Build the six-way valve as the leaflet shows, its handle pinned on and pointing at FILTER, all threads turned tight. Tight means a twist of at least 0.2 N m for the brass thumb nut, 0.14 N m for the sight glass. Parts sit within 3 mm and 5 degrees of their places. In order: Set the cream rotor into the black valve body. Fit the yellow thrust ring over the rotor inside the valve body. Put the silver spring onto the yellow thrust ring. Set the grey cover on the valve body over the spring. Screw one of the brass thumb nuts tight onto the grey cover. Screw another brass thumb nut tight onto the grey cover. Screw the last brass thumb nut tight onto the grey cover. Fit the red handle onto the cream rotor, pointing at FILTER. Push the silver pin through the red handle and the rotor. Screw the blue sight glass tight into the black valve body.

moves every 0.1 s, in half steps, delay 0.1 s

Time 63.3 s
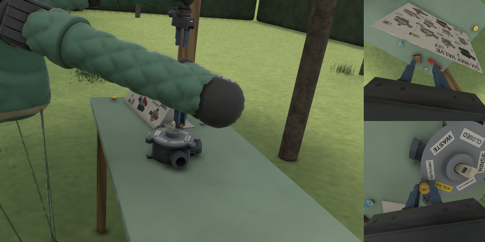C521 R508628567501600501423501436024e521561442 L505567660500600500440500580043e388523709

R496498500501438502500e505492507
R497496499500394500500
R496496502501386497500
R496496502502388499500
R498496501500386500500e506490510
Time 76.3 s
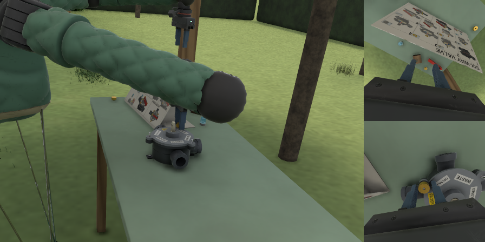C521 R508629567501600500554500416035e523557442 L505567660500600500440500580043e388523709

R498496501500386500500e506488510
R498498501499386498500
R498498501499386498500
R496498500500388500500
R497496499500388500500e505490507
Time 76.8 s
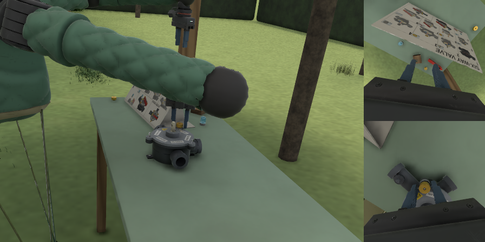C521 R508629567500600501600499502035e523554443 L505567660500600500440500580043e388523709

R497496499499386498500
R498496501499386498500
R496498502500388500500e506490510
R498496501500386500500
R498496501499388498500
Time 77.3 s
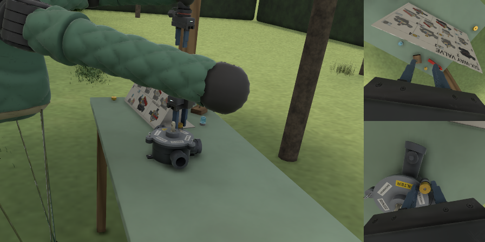C521 R508629567500600501550499586035e524550443 L505567660500600500440500580043e388523709

R496496500499384498500
R496496500499388498500e506490509
R497496499500386500500
R498496501500386500500
R498498501499386498500e506492515
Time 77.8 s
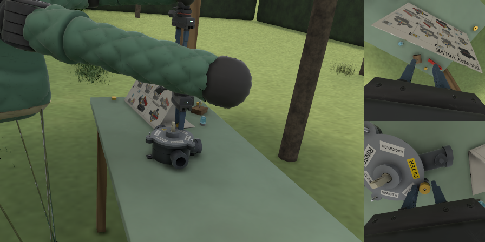C521 R508628567500600501453499588035e524548443 L505567660500600500440500580043e388523709

R498498501499392498500
R498496501499432498500
hold
R496496500500496500500
hold
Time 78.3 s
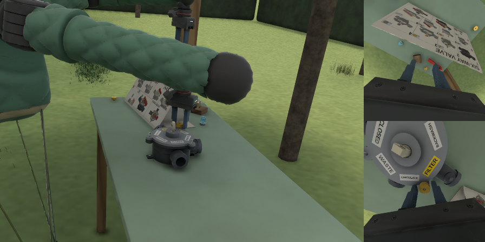C521 R508628567500600501410500544035e524546444 L505567660500600500440500580043e388523709

hold
R498498501500546500482
R498498501500590500500e503508507
R497498499500608500500
R496496500501610502500
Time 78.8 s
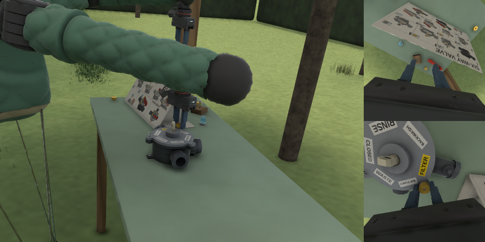C521 R508629567501600501443500582026e524547444 L505567660500600500440500580043e388523709

R496496500501612502500
R497496499501612502500e501512508
R497496499501610502500
R497496499501610502500
R497496499501612502500e500512506
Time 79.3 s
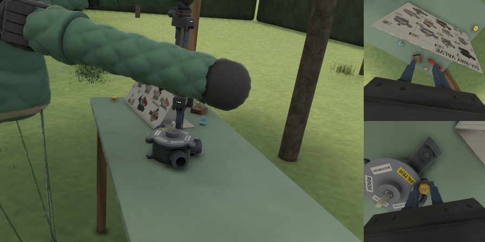C521 R508629567500600501539499592025e524551443 L504567660500600500440500580043e388523709

R497496499501612502500
R497496499501612502500
R497496499500612500500e501514508
R497496497498610501500
R497496497499608503500
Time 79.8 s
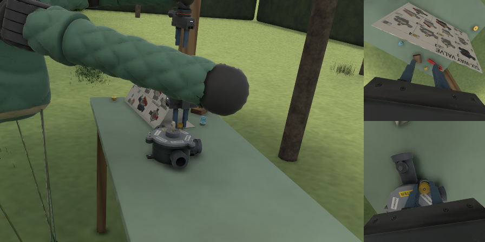C521 R508629567500600501599500515025e523553442 L505567660500600500440500580043e388523709

R495496498499590503500
R495496498500570500500e503506512
R495496498500560500500
R495496498499556503500
R495496498499556503500
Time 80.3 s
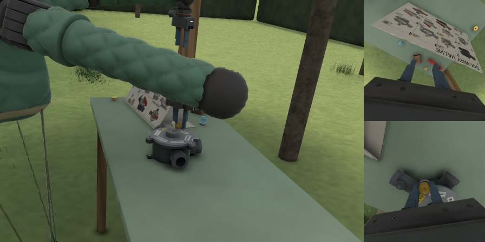C521 R508629567500600502587501451025e523555442 L505567660500600500440500580043e388523709

R495496498499558503500
R495496498501556502500
R495496498501558502500e502506510
R496496500499558503500
R498496501498554501500
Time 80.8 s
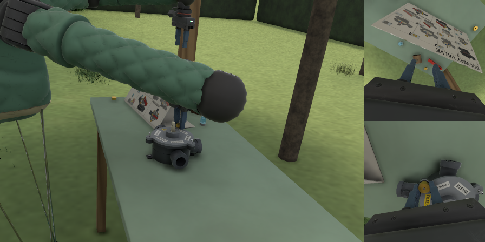C521 R508629567500600501551501414025e522556442 L504567660500600500440500580043e388523709

R498496501500542500500
R498496501500528500500
R498498501500488500500
hold
hold
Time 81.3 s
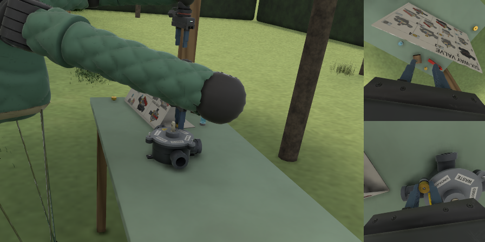C521 R508629567500600501541501409024e522557442 L505567660500600500440500580043e388523709

hold
hold
R498498501500508500500
R498498501500516500500
R498498501500514500500
hold
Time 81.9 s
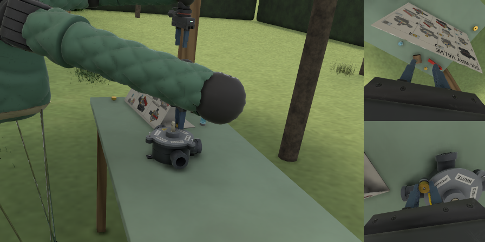C521 R508629567500600501535501406024e522558442 L505567660500600500440500580043e388523709

hold
R498498501500502500515
hold
hold
hold
R496496500
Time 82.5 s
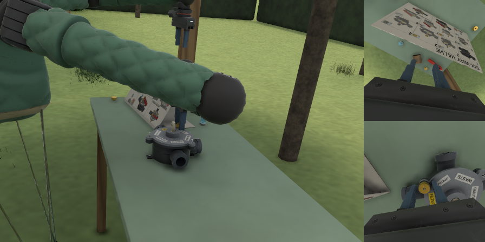C521 R508629567500600501534501406039e522558442 L505567660500600500440500580043e388523709

hold
hold
hold
R496480502
R491462506500500500513
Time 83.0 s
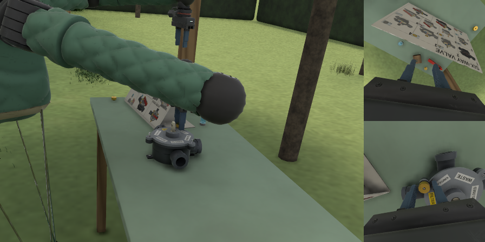C521 R508628567500600501534501406039e522557442 L505567660500600500440500580043e388523709

R475448523500496500500
R453448543500492500500e523494557
R429470565499488498500e531506591
R411492584499486498500e532524616
R403508591500484500500e527534631
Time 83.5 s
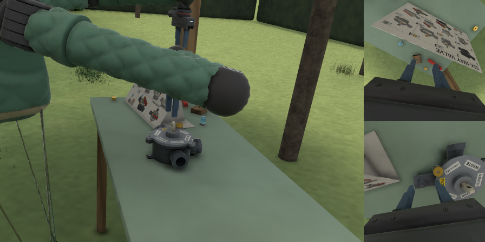C521 R494619580500600501541501409052e528558458 L504567660500600500440500580043e388523709

R405512590500482500500e521534632
R403512591500482500500e514536637
R403510591500484500500e507534640
R408510591500484500500e499532641
R411510594500484500500e493526641
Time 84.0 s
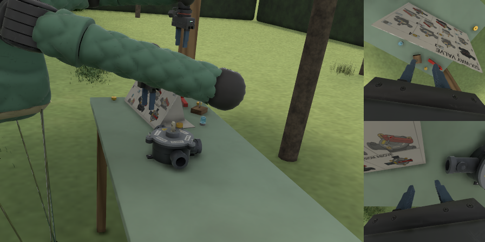C521 R470623603500600500555500416052e531565494 L505567660500600500440500580043e388523709

R413512600500484500500
R419510604500484500500
R423512607500482500500
R430510608502482499500
R436510612503484501500
